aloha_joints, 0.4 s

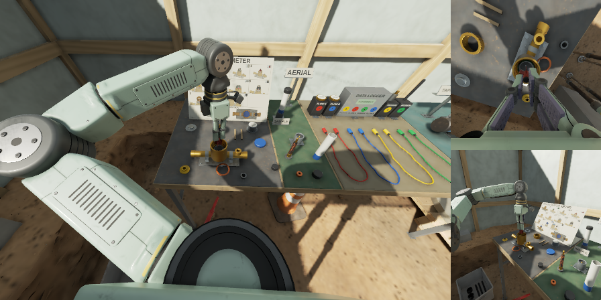R joints -69 107 72 116 67 98 14, 627 47 147, 0 0 -100, -91 -40 0, 10. Torso joints 618. Camera 233 3 520, 65 3 -76, 4 -100 0
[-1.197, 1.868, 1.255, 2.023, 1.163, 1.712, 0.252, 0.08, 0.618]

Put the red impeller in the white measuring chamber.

[-1.195, 1.853, 1.278, 2.041, 1.185, 1.694, 0.244, 0.08, 0.618]
